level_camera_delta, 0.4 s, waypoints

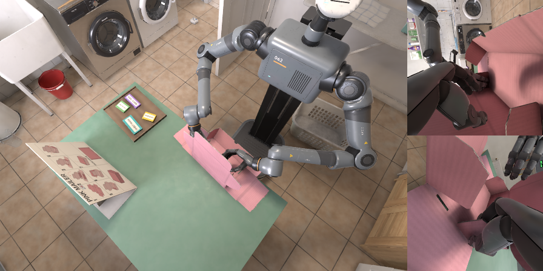R -41 1099 426, -32 89 -34, 72 -1 -69, 0, tips 16 39 122, 24 52 125, 6 52 124, -13 52 120. L 114 1016 325, -76 60 -24, 32 3 -95, 45, tips 16 -17 123, 26 -78 124, 6 -78 124, -15 -79 121. Base. Camera 1124, -1 91 42, 100 1 0

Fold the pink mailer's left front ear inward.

R498510501502500499500t504523490i499483493m500495498r500499500 L545491482531490485501t501501500i500500500m500500500r500500500 B500500500
